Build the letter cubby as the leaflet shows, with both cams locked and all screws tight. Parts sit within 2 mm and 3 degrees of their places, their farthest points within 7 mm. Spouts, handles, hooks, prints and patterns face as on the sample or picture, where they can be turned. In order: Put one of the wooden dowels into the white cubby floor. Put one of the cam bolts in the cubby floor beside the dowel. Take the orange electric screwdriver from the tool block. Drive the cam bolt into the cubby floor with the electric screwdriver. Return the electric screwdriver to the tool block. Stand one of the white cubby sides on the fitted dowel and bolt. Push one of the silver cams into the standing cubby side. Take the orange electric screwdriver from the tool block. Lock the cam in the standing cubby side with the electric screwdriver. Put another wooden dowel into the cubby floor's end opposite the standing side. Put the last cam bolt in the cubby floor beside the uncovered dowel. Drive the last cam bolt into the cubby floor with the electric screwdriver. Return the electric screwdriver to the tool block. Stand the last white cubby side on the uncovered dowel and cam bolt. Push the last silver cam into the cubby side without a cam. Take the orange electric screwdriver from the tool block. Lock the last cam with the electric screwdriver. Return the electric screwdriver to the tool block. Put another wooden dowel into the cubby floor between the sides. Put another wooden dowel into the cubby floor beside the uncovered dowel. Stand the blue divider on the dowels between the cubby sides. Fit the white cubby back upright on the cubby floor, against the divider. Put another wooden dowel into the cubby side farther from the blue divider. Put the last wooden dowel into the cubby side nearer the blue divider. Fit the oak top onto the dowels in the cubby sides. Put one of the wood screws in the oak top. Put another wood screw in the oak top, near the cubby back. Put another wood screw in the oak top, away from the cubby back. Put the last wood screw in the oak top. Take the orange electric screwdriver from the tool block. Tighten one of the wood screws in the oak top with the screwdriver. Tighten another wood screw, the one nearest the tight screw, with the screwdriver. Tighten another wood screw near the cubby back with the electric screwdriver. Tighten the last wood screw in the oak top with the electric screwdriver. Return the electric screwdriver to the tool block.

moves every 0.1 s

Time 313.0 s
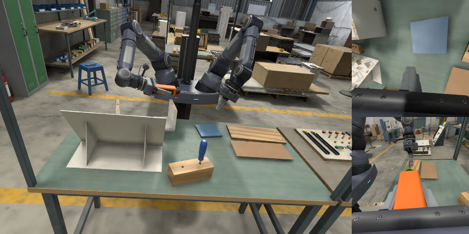C529 R501602488594529520521500402042e444543543 L570628501459591491591541500000e610521562

B487429499
B487429499
B486428498
B487429498
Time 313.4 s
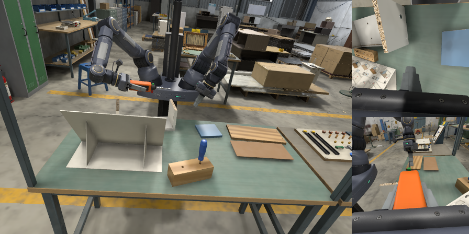C529 R469602493594529519520500402042e412543548 L538628506459591491591541499000e579521567

B487429499
B487430499
B487432498
B488436498
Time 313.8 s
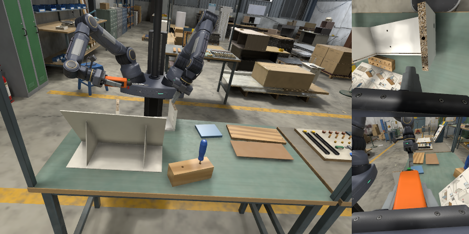C529 R438602499594529519520500402042e381543554 L507628511459591491591541499000e548521572

B489440499
B489443499
B490447499
B491450499
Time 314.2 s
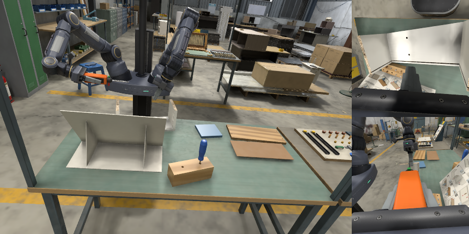C529 R413602504594529519519500402042e356543559 L481628516459591492591541499000e522521576

B492456499
B493461499
B494468499
B495474500
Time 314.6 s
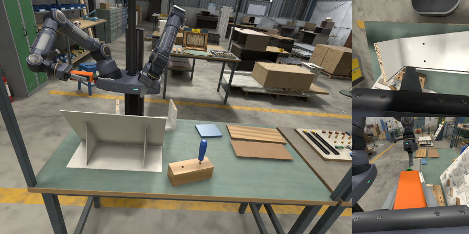C529 R395602507594529518519500402042e339543563 L464628519459591492591541498000e505521579

B496480500
B497486500
B499493499
hold
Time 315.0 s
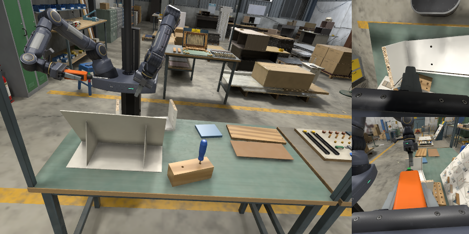C529 R388602508594529518519500402042e332543564 L457628520459591492591541498000e499521581

hold
hold
hold
hold
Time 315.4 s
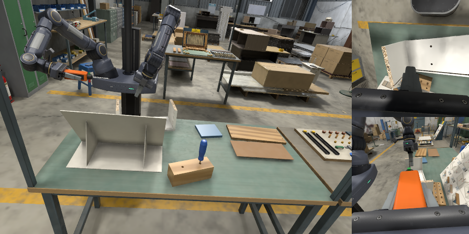C529 R389602508594529518519500402042e332543564 L457628520459591492591541498000e499521580

hold
hold
R496512499 L501513501
R492527497 L501527501
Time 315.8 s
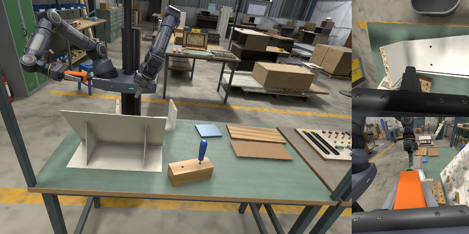C529 R387606508594529518519500402042e332544563 L458631520459591492591541498000e499522579

R490542496 L501540501
R490549497500499500500 L501547501500499500500
R493552499 L502549501
R497552499 L502547501
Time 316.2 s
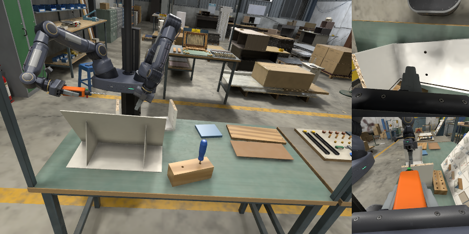C529 R384628506594528519520500402042e329558555 L458652520459591492591541499000e501532566

R501553500 L502540501
R505551501499499500500 L501529501499499501500
R509551503 L501516502
R511549503
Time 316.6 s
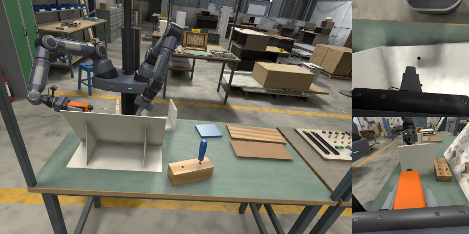C529 R386651506594528520521500402042e329574548 L458663520458590491591542500000e504541558

R511542503 L500499501
R509530503500500500500
R506515502
hold
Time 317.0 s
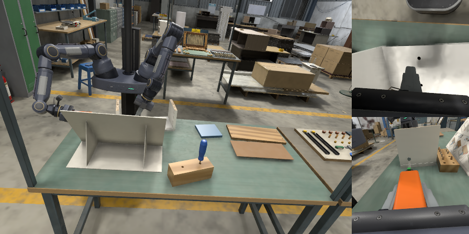C529 R390663507594528520521500402042e331585545 L458663520458590491591542500000e504541558

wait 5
R500498501
hold
hold
R503499501 L500506501
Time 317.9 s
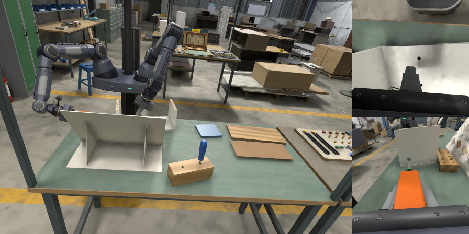C529 R390662507594529520521500402042e331585545 L458663520458590491591542500000e504541558

R505499502 L500513501500500499500
R506499502 L501514501
R505499502500499501500 L501511501
R506499503 L501510501
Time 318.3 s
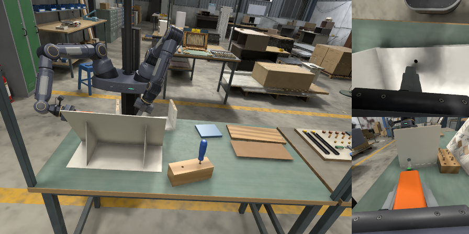C529 R392663507593529521522500402042e332584545 L458668520459591491591541500000e504545554

R506499502 L501509501
R505500502 L501510500500500500500
R505500501 L501514500
R506500501
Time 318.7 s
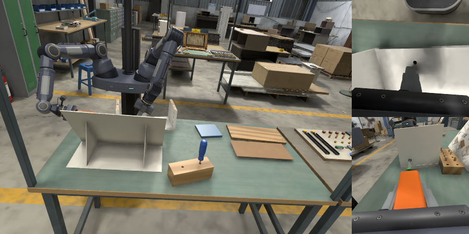C529 R394663508593529521522500402042e333584544 L458669520458590491591542499000e505547554

R506500501
R506499501
R505498501
R505498501
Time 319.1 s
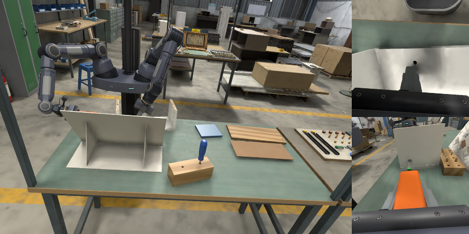C529 R396663509593530521522500402042e333584544 L458669520458590492591542500000e505547554

R506499501
R506499501
hold
L500514500
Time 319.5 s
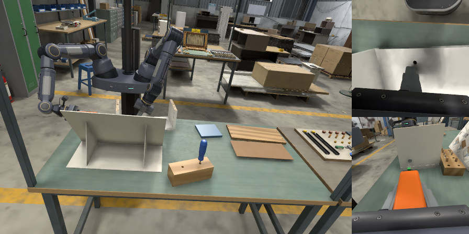C529 R396663509593529521522500403042e333584544 L458669520458591492591542500000e505547554

hold
hold
R502498500
R499498499
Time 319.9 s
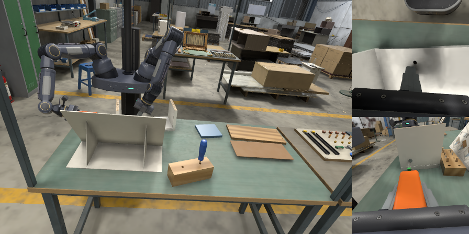C529 R396663509593529522523500403042e334584544 L458669520458591492591542500000e505547554

hold
R501499500
R504499501
R505499501
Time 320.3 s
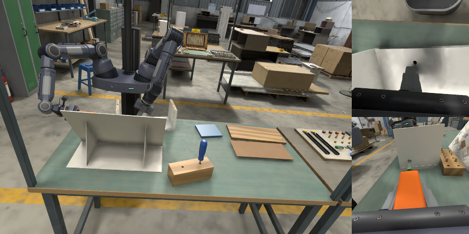C529 R396663508593529521522500402042e333584544 L458669520458590492591542500000e505547554

hold
hold
R499500501
R496500500
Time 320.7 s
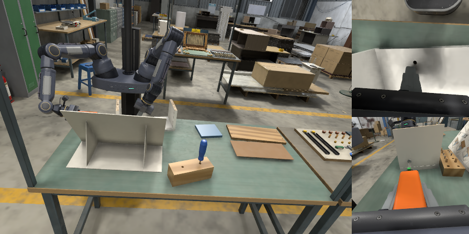C529 R396663508593529520521500402042e333584544 L458669520458590492591542500000e505547554

R498500500
R501500501
R504499501500500501500
R504499501
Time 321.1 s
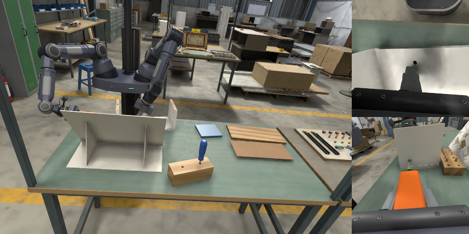C529 R396663509593529521522500402042e333584544 L458669520458590492591542500000e505547554

hold
R505500501
hold
hold
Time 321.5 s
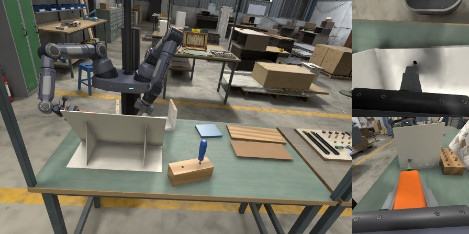C529 R396664509593530521522500402042e333584544 L458669520458591492591542500000e505547554

hold
R501499500
R499499499
hold
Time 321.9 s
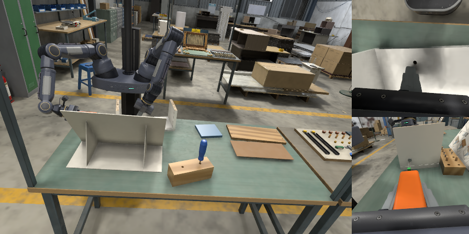C529 R396664508593530521522500402042e333584544 L458669520458590492591542500000e505547554

R501500500
R504500501
R505499501
R505499501
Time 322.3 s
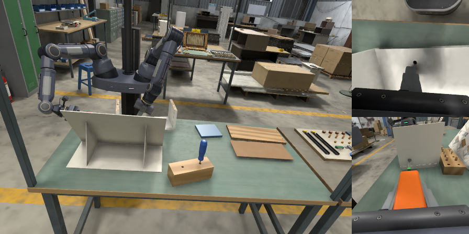C529 R396664509593530521522500402042e333585544 L458669520458591492591542500000e505547554

hold
hold
R501498500
R499497500
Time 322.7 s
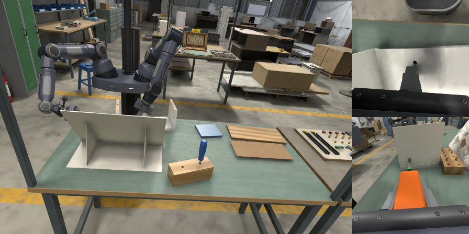C529 R396664509593530521522500402042e334584544 L458669520458591492591542500000e505547554

R499497500
R501497500
R504498501
R505499501
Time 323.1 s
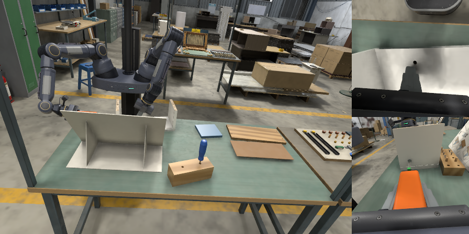C529 R396663508593530521522500402042e333584544 L458669520458590492591542500000e505547554

hold
hold
hold
R499500501
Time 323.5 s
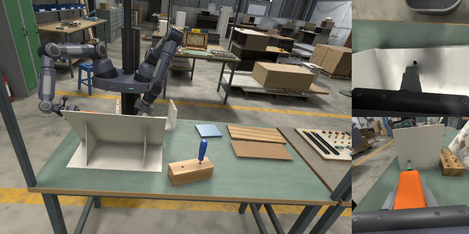C529 R396663509593530520521500402042e333584544 L458669520458591492591542500000e505547554

R496500501
hold
R501501502
R505500501
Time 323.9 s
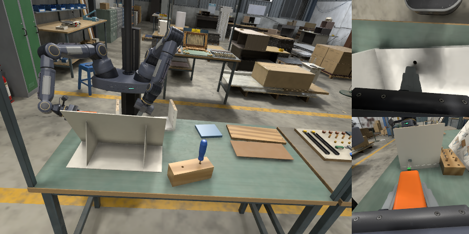C529 R395663509593530521522500402042e333584544 L458669520458590492591542500000e505547554

R505500501
hold
hold
R501499500
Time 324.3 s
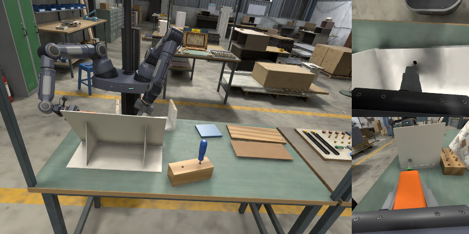C529 R396664509593530521522500402042e333584544 L458669520458591492591542500000e505547554

R499498498
hold
R502499499
R504500499
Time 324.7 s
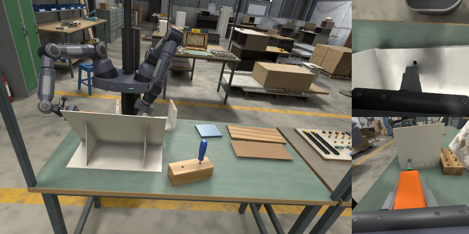C529 R396663508593530521522500402042e333584544 L458669520458590492591542500000e505547554

R505500500
hold
hold
R501498501
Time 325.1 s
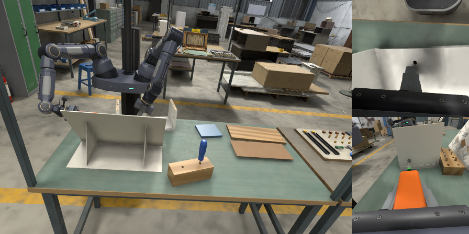C529 R396664508593530521522500402042e334584544 L458669520458591492591542500000e505547554

R497497501
R498498501
R501499500
R503499500
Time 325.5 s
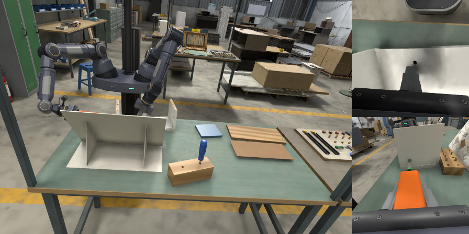C529 R395663508593530521522500402042e333584544 L458669520458590492591542500000e505547554

hold
hold
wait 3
R500500500
hold
